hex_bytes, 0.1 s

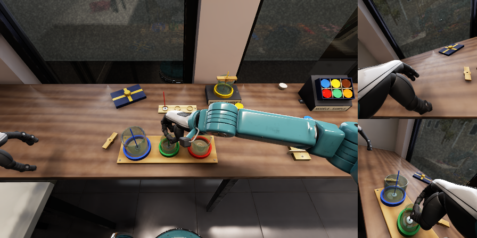R -40 455 292, -37 92 -11, -50 -10 86, 0, tips 18 38 106, 19 51 108, 7 44 67. L -426 429 218, 26 94 24, 41 11 -90, 73, tips 15 -3 124, 21 -91 126, 4 -91 125. Base. Head 0 51. Camera 1393, 0 78 63, 100 0 0

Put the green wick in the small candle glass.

7FF7FE8067FA80B7FCFEF8008008008008008008008008008008008008008008003B0800800800800800800800800800800800800800800
